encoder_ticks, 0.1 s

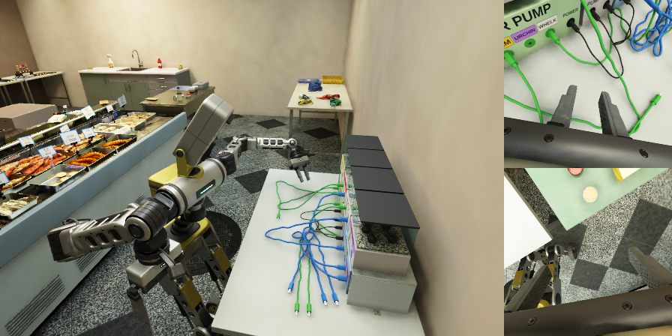R joints 165 70 -138 88 -69 115 -168, 350 -460 361, 0 0 -100, 0 -100 0, 110. L joints 99 113 -101 85 -55 69 -69, 312 583 143, 56 -36 -75, -54 -84 0, 32. Torso joints 378. Base. Camera 761 -750 911, -45 77 -45, 87 50 -2
3923,2841,480,3045,1258,3360,141,110,3180,3339,903,3013,1418,2836,1268,32,378,0,0,2048

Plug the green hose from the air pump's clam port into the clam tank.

3923,2841,480,3044,1258,3360,140,110,3170,3364,909,3079,1437,2884,1210,32,378,0,0,2048
